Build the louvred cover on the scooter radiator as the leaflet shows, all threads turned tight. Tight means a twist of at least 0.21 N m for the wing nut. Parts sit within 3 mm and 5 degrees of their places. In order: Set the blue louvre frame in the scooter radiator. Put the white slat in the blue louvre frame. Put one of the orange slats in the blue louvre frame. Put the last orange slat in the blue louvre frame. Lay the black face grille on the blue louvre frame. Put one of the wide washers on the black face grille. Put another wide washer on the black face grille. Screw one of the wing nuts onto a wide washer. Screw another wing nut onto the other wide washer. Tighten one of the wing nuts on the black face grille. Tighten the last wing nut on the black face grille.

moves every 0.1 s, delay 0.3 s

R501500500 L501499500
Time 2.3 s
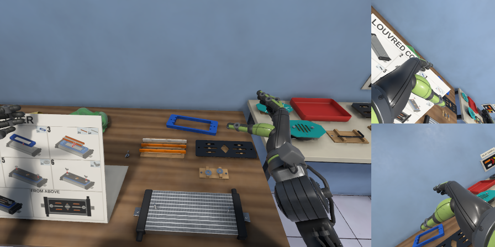C540 R537563338445515582572458555096t515488623i521606624m504606625r487607622l472604602e582619244 L407552317587516546548483414096t515512623i521394624m504394625r487393622l472396602e392610245

hold
Li501500500r500511501l500502501
Li502500500m501500500r500542494l502524507
Li502500500m502500500r502563467l506554496
Lr503551448l507561468
Lr502523457l505538455
Ll501510465
Ll500499484
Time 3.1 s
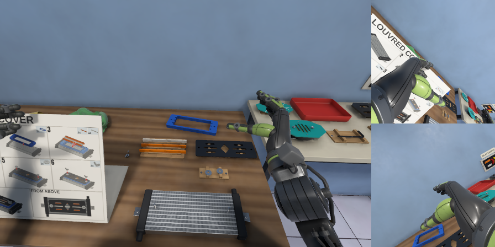C540 R537563338445515582572458555096t515488623i521606624m504606625r487607622l472604602e582619244 L407552317587516546548483414096t515512623i523395624m505394625r488450602l476438605e392610245

Lr500500498
Lr500499496l501500497
Ri501500500r500489501l500498501
Ri502500500m501500500r500458494l502476507 Lr500500498
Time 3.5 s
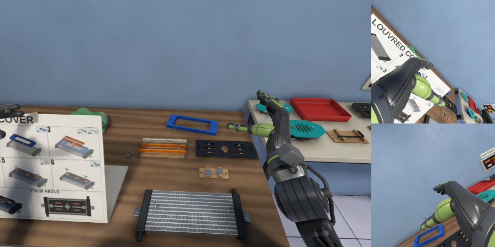C540 R537563338445515582572458555096t515488623i521606624m504606625r487607622l472604602e582619244 L407552317587516546548483414096t515512623i523394624m506394625r490460570l478461562e392610245

Ri502500500m502500500r502437467l506446496 Lr500500499
Rm502500500r503450447l507439468
Rr502477457l505462455
Rl501489465
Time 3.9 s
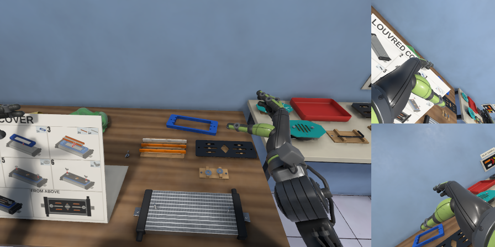C540 R537563338445515582572458555096t515488623i522605624m504606625r487577620l473589608e582619244 L407552317587516546548483414096t515512623i523394624m506394625r490460567l479461560e392610245

Rl500500486
Rr500500498l500501494
Rr500500498 L506496505505502501500
Rr500500498 L513491514512505503500
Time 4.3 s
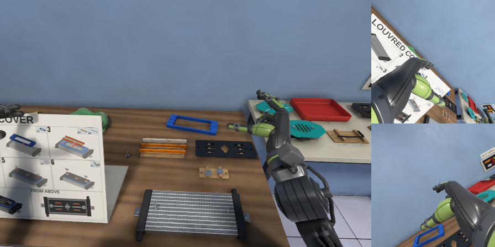C540 R537563338445515582572458555096t515488623i523606624m506606625r490539571l478538564e582619244 L407552317587516546548483414096t515512623i523394624m506394625r490460567l479461560e392610245

Rr500500498 L522487526517509508500
L529485536520511514500
Rr500500498 L533486543517512517500
Rr500501499 L534489546511512517500
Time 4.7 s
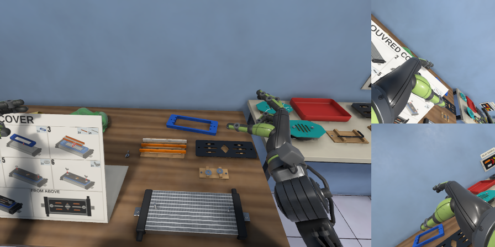C540 R537563338445515582572458555096t515488623i523606624m506606625r490539568l478539560e582619244 L411549321589514543544495410096t515512623i523394624m506394625r490460567l479461560e393611250

Rr500501499 L533495546504511513500
L532502546498510508500
L533508546493509507500
L533511545491507510500
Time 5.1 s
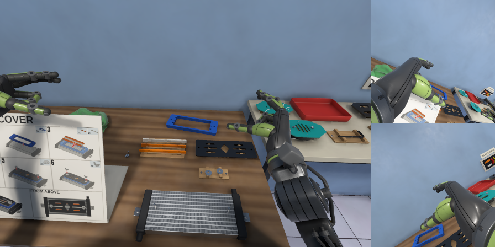C540 R537563338445515582572458555096t515488623i523606624m506606625r490540567l478539560e582619244 L425545339591528530524523406096t515512623i523394624m506394625r490460567l479461560e387602264

L529512539493504516500
L524511530497501523500
L518510521501498524500
L512509516504497522500
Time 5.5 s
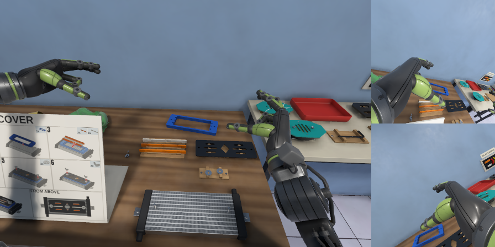C540 R537563338445515582572458555096t515488623i523606624m506606625r490540566l478539560e582619244 L438549358589544515509516402096t515512623i523394624m506394625r490460567l479461560e379583275

L509509513507497520500e497471507
L509511514512498524500e508498518
L512514515515500528500
L513515515517502533500
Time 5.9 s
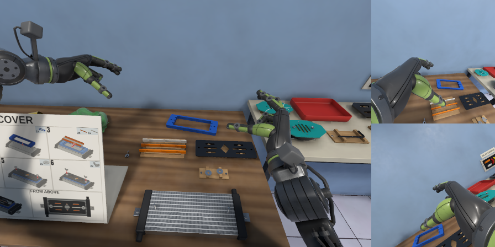C540 R537563338445515582572458555096t515488623i523606624m506606625r490540566l478539560e582619244 L444555367569570518505521402096t515512623i523394624m506394625r490460567l479461560e374563279

L511514512518504533500
L508510507515504527500
L505506503510503519500
L502502501505502510500
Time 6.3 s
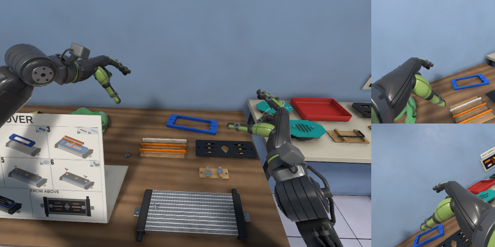C540 R537563338445515582572458555096t515488623i523606624m506606625r490540566l478539560e582619244 L447561374534587536489542410096t515512623i523394624m506394625r490460567l479461560e381568289

hold
hold
L501499499500500500500
hold
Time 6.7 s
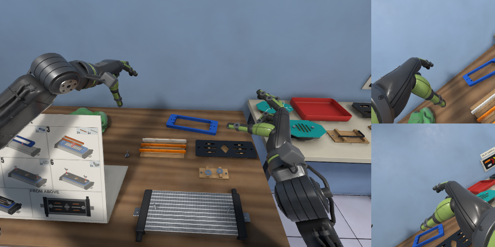C540 R537563338445515582572458555096t515488623i523606624m506606625r490540566l478539560e582619244 L448564377514588546475548416096t515512623i523394624m506394625r490460567l479461560e382569291

B500499499
B498493490
B494482475
B489470458
B486461446
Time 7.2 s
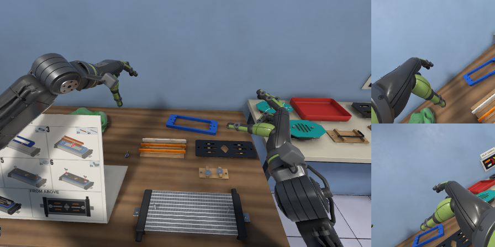C540 R537563338445515582572458555096t515488623i523606624m506606625r490540566l478539560e583619243 L448565377514588546475548416096t515512623i523394624m506394625r490460567l479461560e383569291

L504496496 B483454437
B482452433
B482453433
L497500499 B484457439
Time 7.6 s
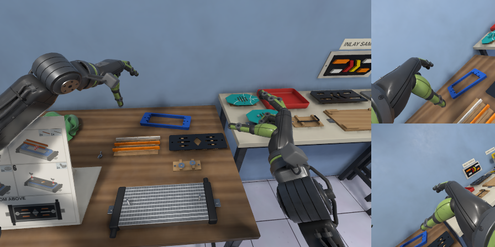C540 R538563338445515582572458555096t515488623i523606624m506606625r490540566l478539560e583619243 L449564376514588546475548416096t515512623i523394624m506394625r490460567l479461560e383570291

B487464449
B491473462
B494484477
hold
